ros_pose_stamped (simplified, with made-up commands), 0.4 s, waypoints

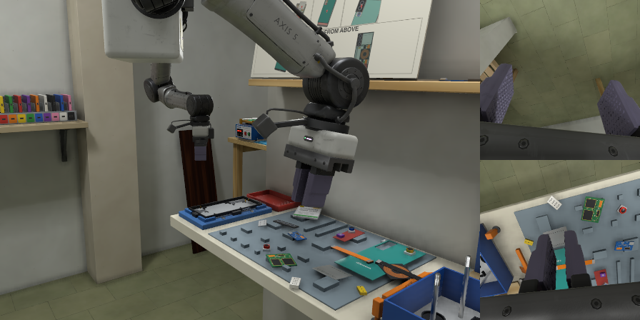R 293 -574 138, -19 -4 -98, -44 90 5, 14. L 140 235 49, 0 0 -100, 0 100 0, 94. Base. Camera 122 -1128 314, 11 97 -21, 99 -11 1
right_pose: {position: {x: 0.2928, y: -0.5740, z: 0.1384}, orientation: {x: 0.228, y: -0.969, z: -0.004, w: 0.098}}
right_gripper: {position: 0.0138}
left_pose: {position: {x: 0.1400, y: 0.2348, z: 0.0489}, orientation: {x: 0.000, y: -1.000, z: 0.000, w: 0.000}}
left_gripper: {position: 0.0940}
base: {forward: 0.0000, left: 0.0000, turn_left: 0.000}

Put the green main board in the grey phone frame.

right_pose: {position: {x: 0.2453, y: -0.5237, z: 0.0431}, orientation: {x: 0.099, y: -0.968, z: -0.077, w: 0.219}}
right_gripper: {position: 0.0400}
left_pose: {position: {x: 0.1400, y: 0.2350, z: 0.0491}, orientation: {x: 0.000, y: -1.000, z: 0.000, w: 0.000}}
